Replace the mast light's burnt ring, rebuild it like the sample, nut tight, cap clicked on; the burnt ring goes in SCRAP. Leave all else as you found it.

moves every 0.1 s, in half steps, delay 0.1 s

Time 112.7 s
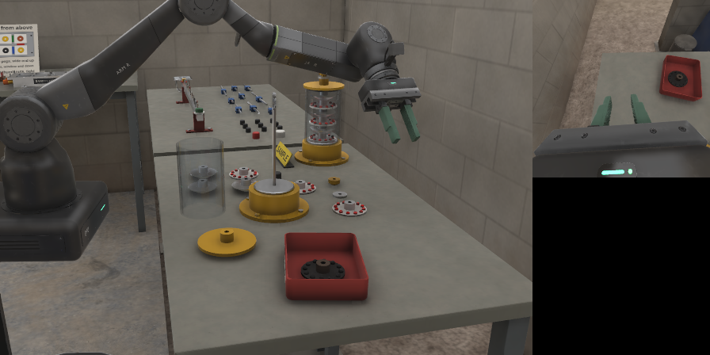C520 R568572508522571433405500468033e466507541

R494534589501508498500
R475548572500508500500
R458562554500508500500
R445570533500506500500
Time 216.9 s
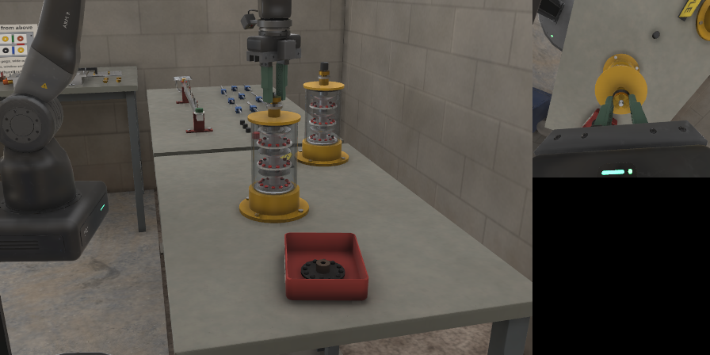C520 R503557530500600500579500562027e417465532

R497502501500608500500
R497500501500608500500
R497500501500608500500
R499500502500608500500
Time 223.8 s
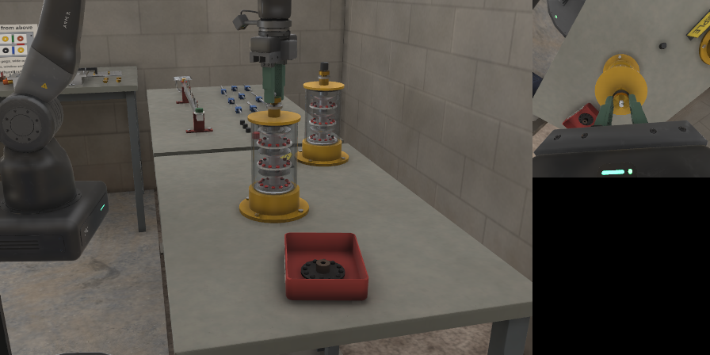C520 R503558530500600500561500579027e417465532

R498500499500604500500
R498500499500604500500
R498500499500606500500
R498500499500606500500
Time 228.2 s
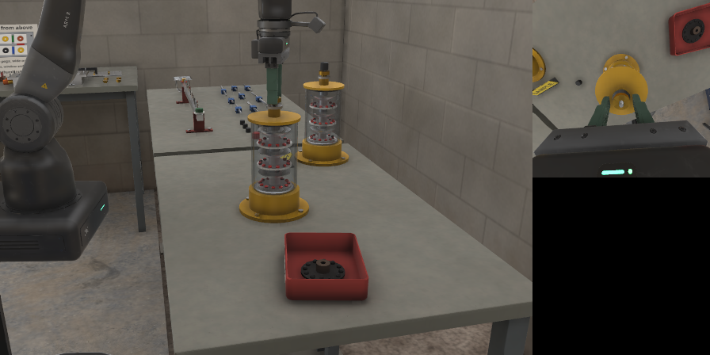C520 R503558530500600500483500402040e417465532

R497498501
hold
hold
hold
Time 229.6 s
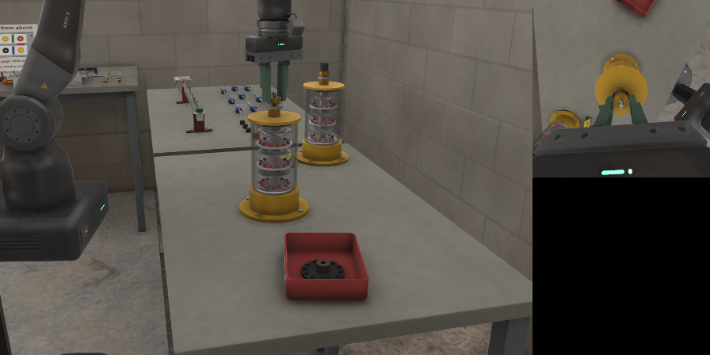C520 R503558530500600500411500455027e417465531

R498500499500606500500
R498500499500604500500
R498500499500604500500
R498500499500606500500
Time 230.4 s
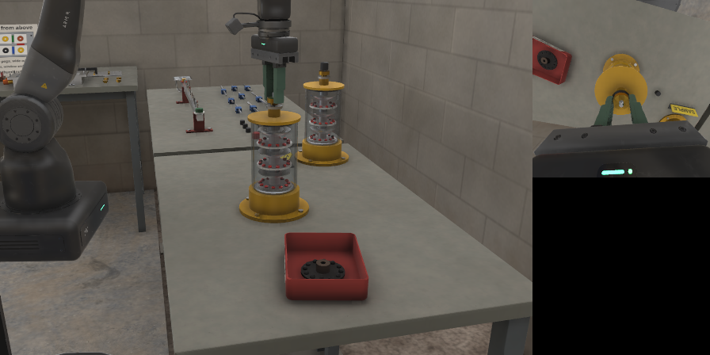C520 R503558530500600500458500591027e417465532

R498500499500606500500
R498500499500606500500
R498500499500604500500
R498500499500604500500
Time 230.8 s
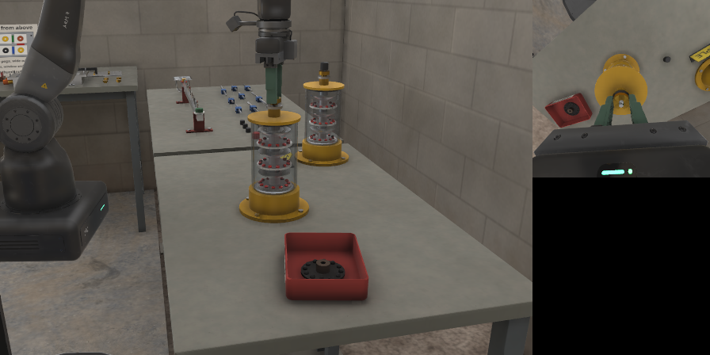C520 R503558530500600500536500593027e417465532

R498500499500606500500
R498500499500606500500
R498500499500604500500
R498500499500604500500
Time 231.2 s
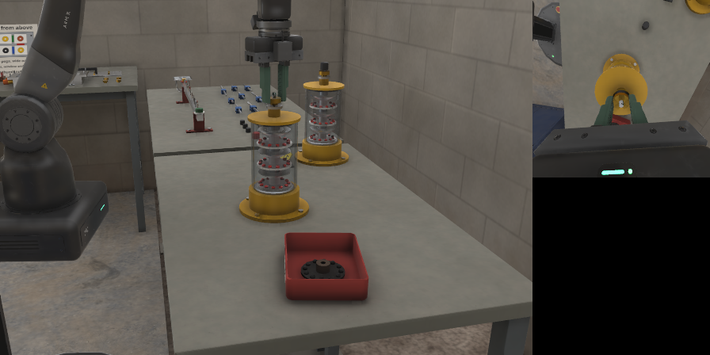C520 R503558530500600500592500539027e417465532

R498500499500604500500
R498500499500606500500
R498500499500606500500
R498500499500604500500
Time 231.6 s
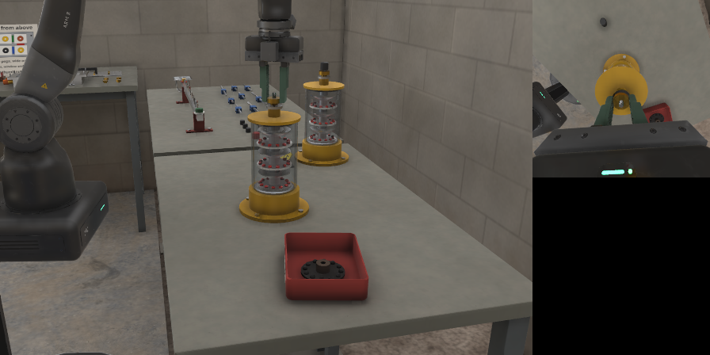C520 R503558530500600500592500461027e417465532

R498500499500596500513
R498500499500560500500
R498500499500522500500
hold
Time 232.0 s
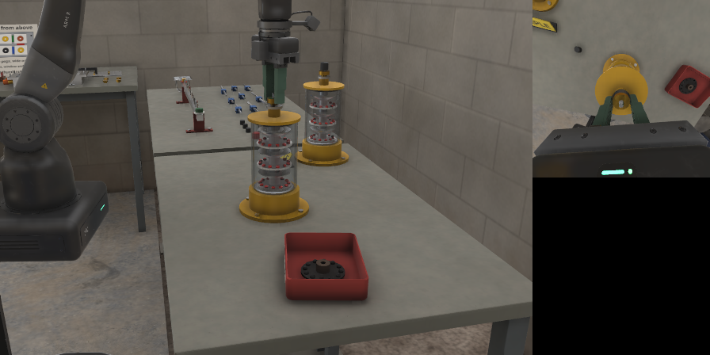C520 R503558530500600500550500413040e417465532

R497498501500492500500
R497498501500454500500
R497498501501416498500
R498498499501400498500
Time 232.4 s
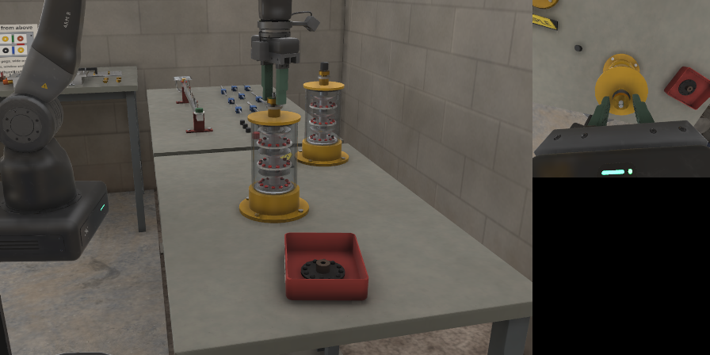C520 R503558530500600500561500420040e417465532

R498498499500396500500
R498498499500394500500
R497498501500394500500
R496498499500396500500
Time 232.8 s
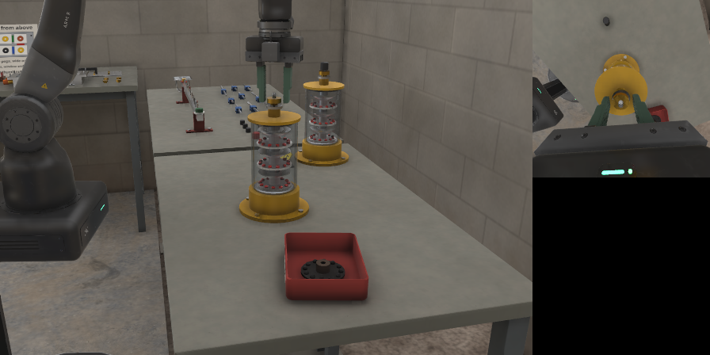C520 R503558530500600500597500477040e417465532

R497500501500396500500
R498500499500396500500
R498498499500396500500
R498498499500396500500
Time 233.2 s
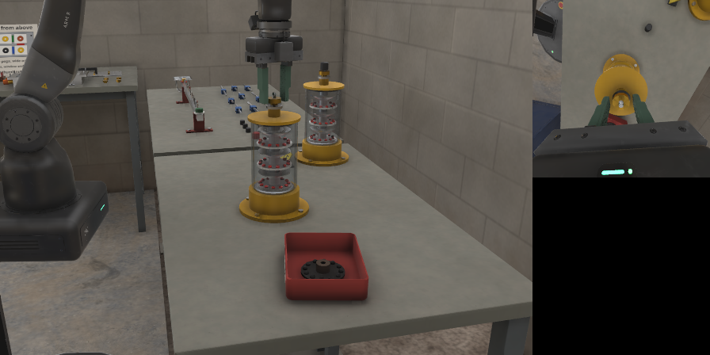C520 R503558530500600500585500553040e417465532

R497498501500394500500
R497498501500394500500
R498498499500396500500
R498498499500396500500
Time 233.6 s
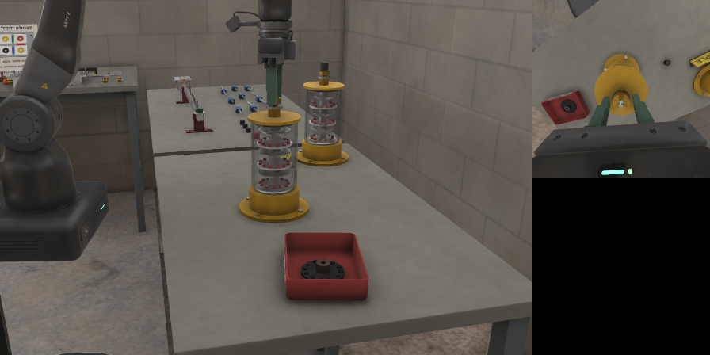C520 R503558530500600500510500599040e417465532

R498500499500396500500
R497500501500396500500
R497498501500394500500
R497498501500394500500
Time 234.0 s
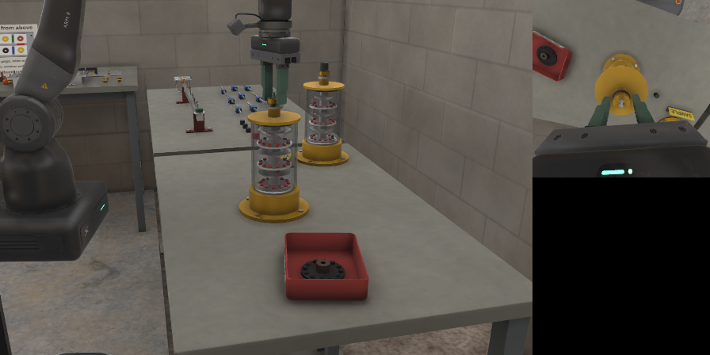C520 R503558530500600500436500577040e417465532

R498498499500396500500
R498498499500396500500
R498498499500396500500
R497500501501396498500
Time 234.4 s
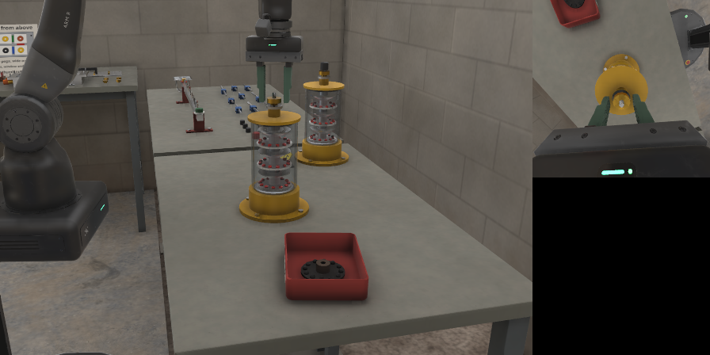C520 R503558530500600500400500508040e417465532

R497500501501396498500
R497498498500394500500
R497498498500394500500
R498498499500396500500
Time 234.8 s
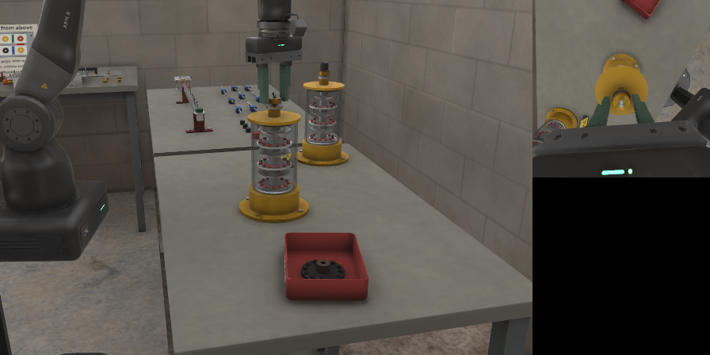C520 R503558530500600500425500434040e417465532

R497498501500404500500
R497498501500440500500
R498498499500478500500
hold
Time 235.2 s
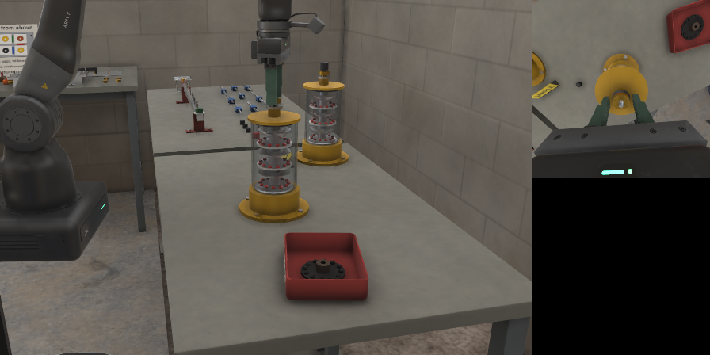C520 R503558530500600500479500402040e417465532

R497500501500502500478
R497500501
hold
hold
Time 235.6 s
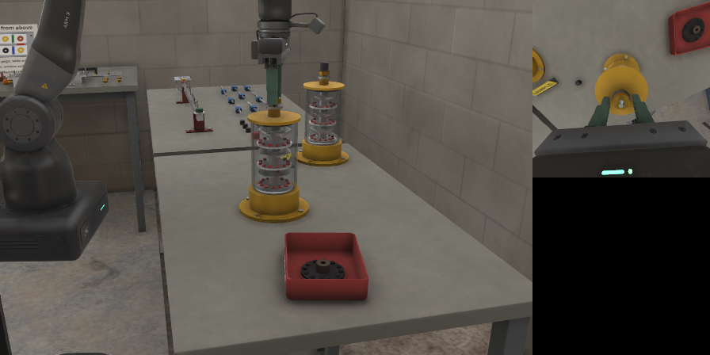C520 R503558530500600500482500402040e417465532

hold
hold
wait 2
R498498499500544500500
R498498499500588500500
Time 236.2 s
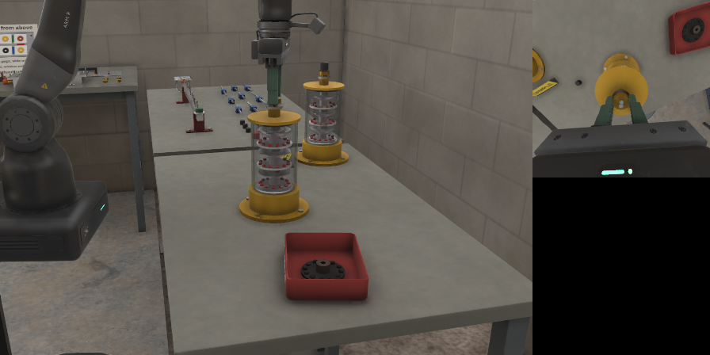C520 R503558530500600500482500402027e417465532

R498498499500602500500
R498498499500604500500
R498498499498606499500
R498498499498604499500
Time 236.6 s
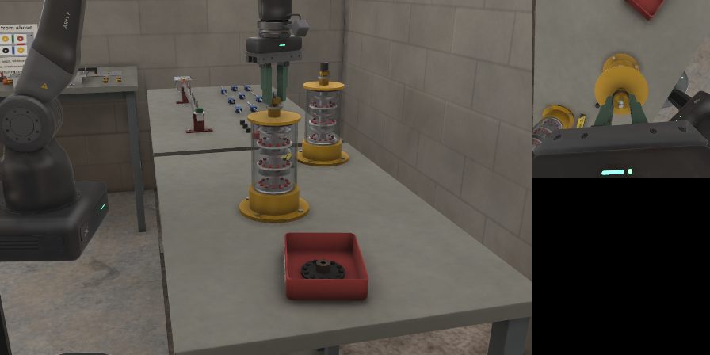C520 R503558530500600500416500446027e417465532

R498498499500604500500
R498498499500606500500
R498498499500606500500
R498498499500604500500
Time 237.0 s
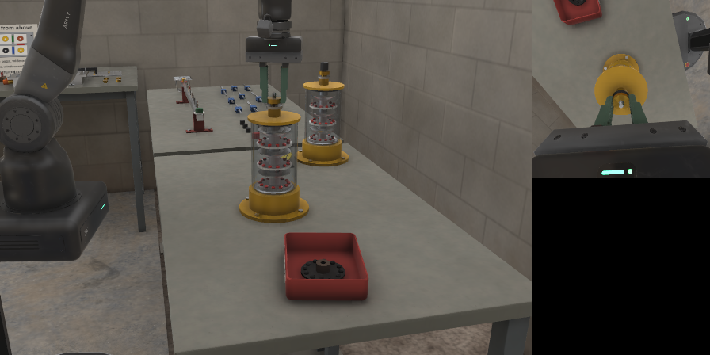C520 R503558530500600500403500524027e417465532

R498498499500604500500
R498498499500604500500
R498498499500604500500
R498498499500604500500
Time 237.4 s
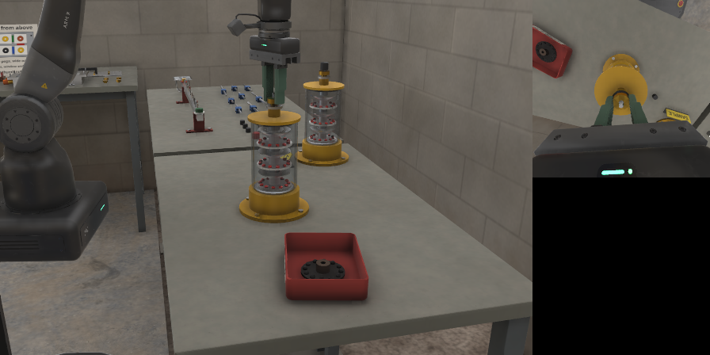C520 R503558530500600500449500586027e417465532

R498498499500606500500
R498498499500606500500
R498498499500604500500
R498498499500604500500
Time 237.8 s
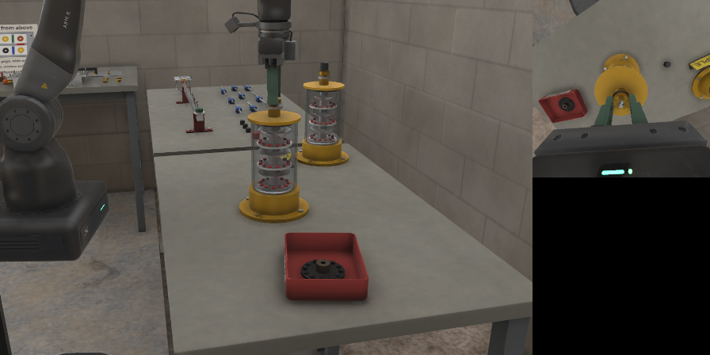C520 R503558530500600500516500599027e417465532

R498498499500604500500
R498498499500604500500
R498498499500606500500
R498498499500606500500
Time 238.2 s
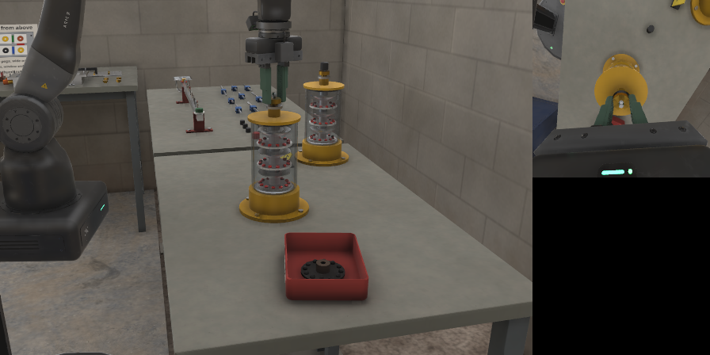C520 R503558530500600500587500549027e417465532

R498498499500604500500
R498498499500604500500
R498498499500606500500
R498498499500606500500
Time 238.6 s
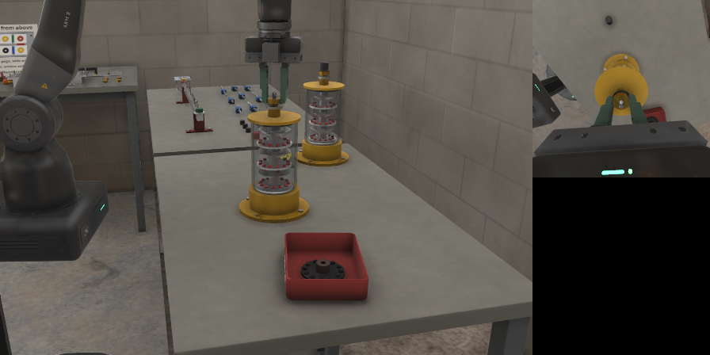C520 R503558530500600500598500481027e417465532

R498498499500604500500
R498498499500596500513
R498498499500560500500
R498498499500522500500
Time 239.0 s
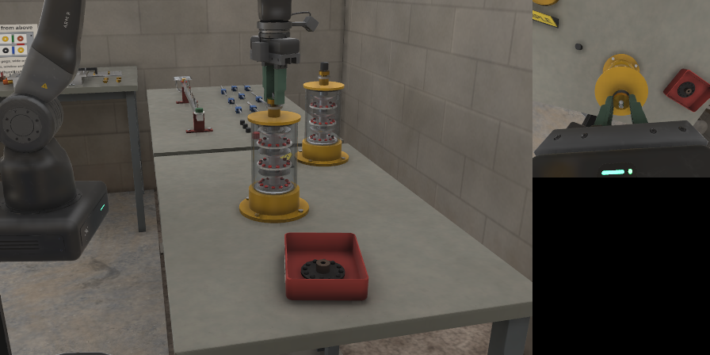C520 R503558530500600500552500415027e417465532

hold
R497498501500492500500
R497498501500454500500
R497500501500416500500
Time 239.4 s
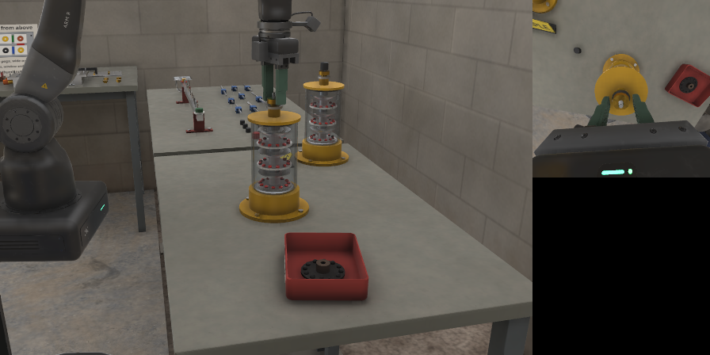C520 R503558530500600500555500416040e417465532

R498500499500398500500
R498498499500396500500
R497498501500396500500
R497498501500394500500
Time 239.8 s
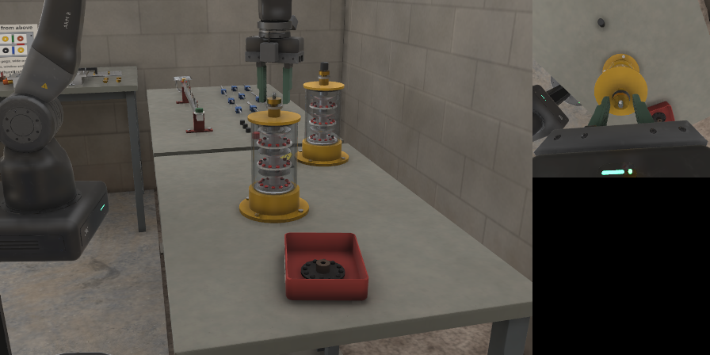C520 R503558530500600500597500477040e417465532

R498498499500394500500
R498498499500396500500
R496500499500396500500
R496500499500396500500
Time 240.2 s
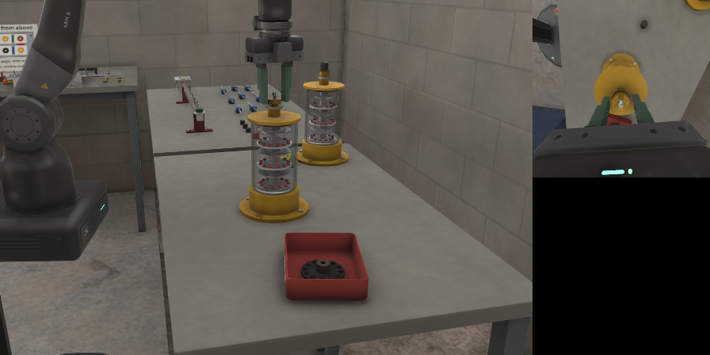C520 R503558530500600500584500554040e417465532

R498498499500396500500
R498498499500396500500
R497498501500394500500
R497498501500394500500
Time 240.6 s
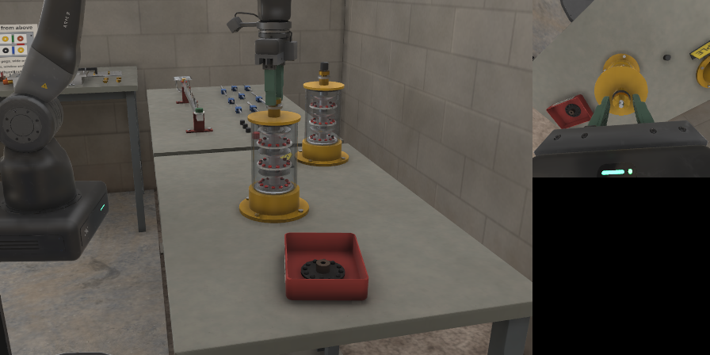C520 R503558530500600500520500598040e417465532

R498498499500396500500
R498498499500396500500
R498498499500396500500
R497500501500396500500
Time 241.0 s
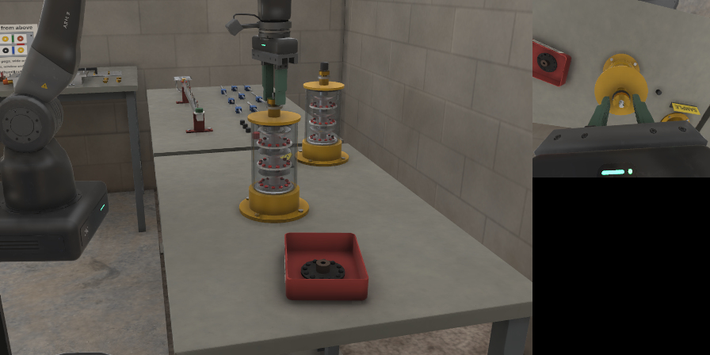C520 R503558530500600500443500582040e417465532

R497500501500396500500
R497498501500394500500
R498498499500394500500
R498498499500396500500
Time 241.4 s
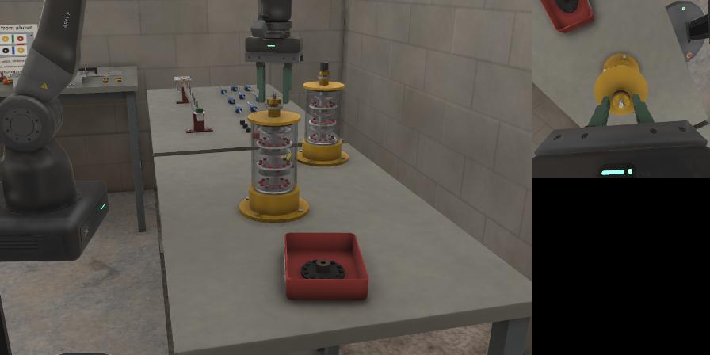C520 R503558530500600500404500526040e417465532

R498498499500396500500
R498498499501396498500
R497500501501396498500
R497500501498396499500
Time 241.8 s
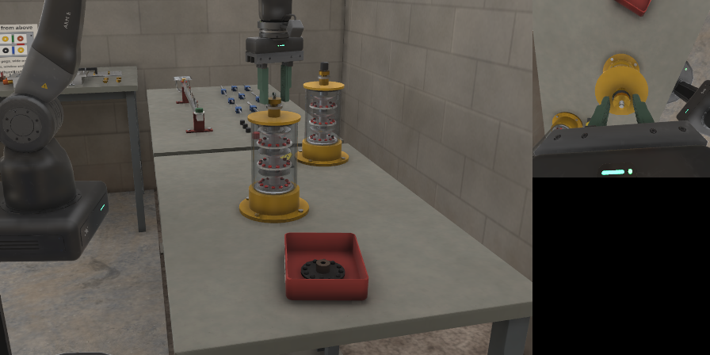C520 R503558530500600501419500441040e417465532

R498498499498394499500
R498498499500402500500
R498498499500440500500
R497498501500480500500
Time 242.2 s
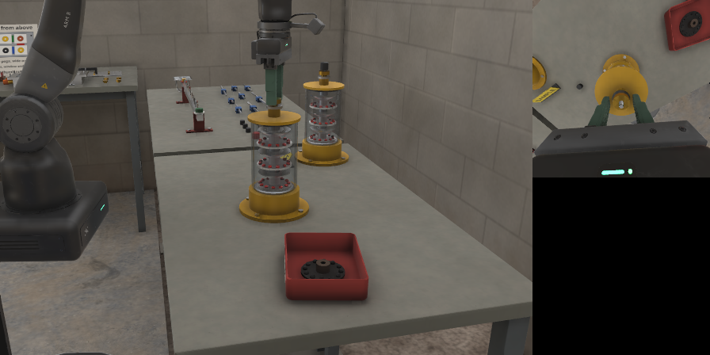C520 R503558530500600500479500402040e417465532

hold
R497498501500500500478
hold
hold
hold
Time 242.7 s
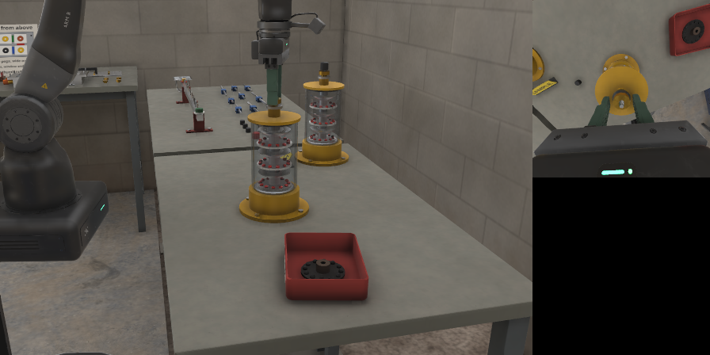C520 R503558530500600500483500401036e417465532

hold
hold
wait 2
R498500499501542498500
R498500499501584498500
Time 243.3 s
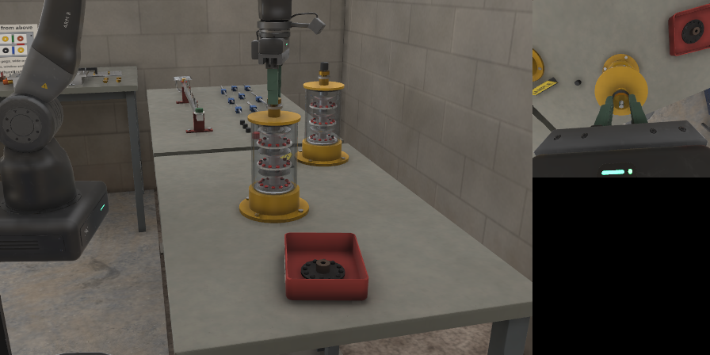C520 R503558530500600499483499401027e417465532

R497500501501598498500
R497500501501600498500
R497500501500600500500
R497500501500600500500
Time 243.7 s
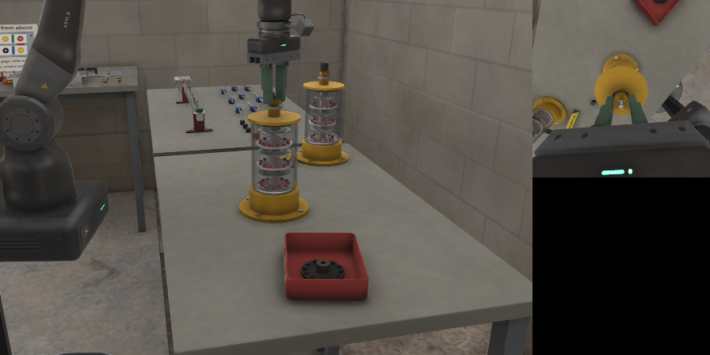C520 R503558530500600500424500435027e417465532

R497500501501598498500
R497500501501598498500
R497500501500600500500
R497500501500600500500
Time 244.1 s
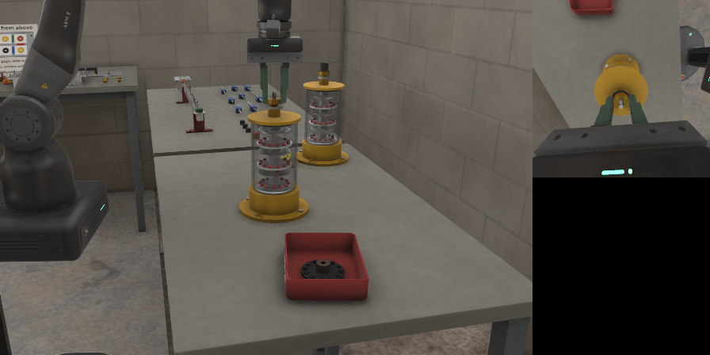C520 R503558530500600500400500505027e417465532

R498500499500600500500
R498500499500600500500
R498500499500598500500
R498500499500598500500
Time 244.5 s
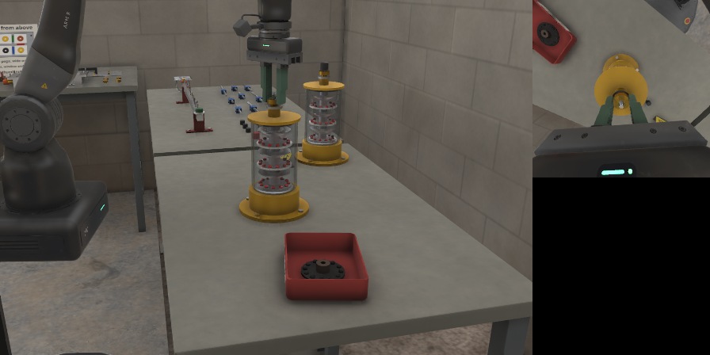C520 R503558530500600500431500572027e417465532

R500500500500600500500
R500500500500600500500
R498500499500600500500
R498500499500596500500
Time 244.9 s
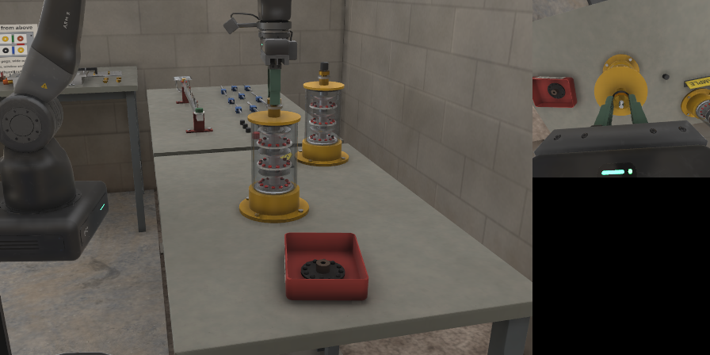C520 R503558530500600500500500600027e417465532

R498500499500578500500
R498500499500558500500
R498500499500550500500
R498500499500548500500
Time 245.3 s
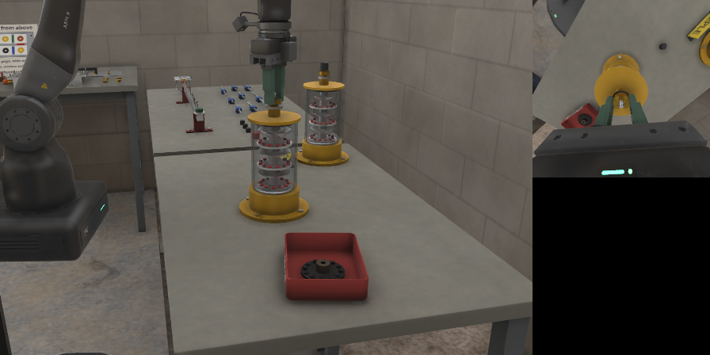C520 R503558530500600500552500585027e417465532

R498500499500548500500
R498500499500548500500
R498500499500548500500
R498500499500548500500
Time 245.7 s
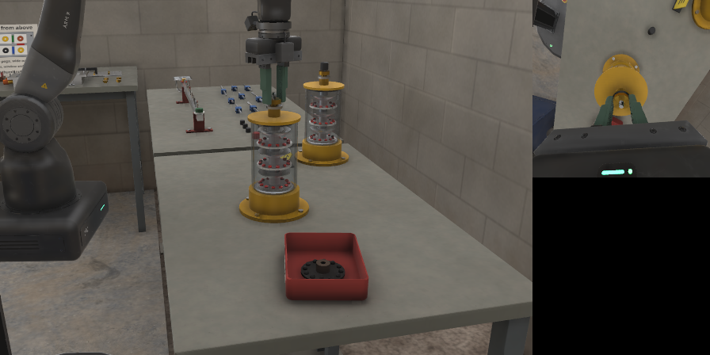C520 R503558530500600500580500560027e417465532

R498500499500548500500
R498500499500548500500
R498500499500550500500
R498500499500548500500
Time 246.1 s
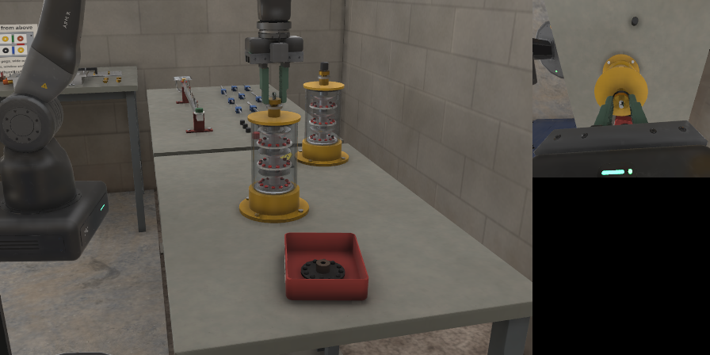C520 R503558530500600500597500524027e417465532

R498498499500498500500
hold
hold
hold
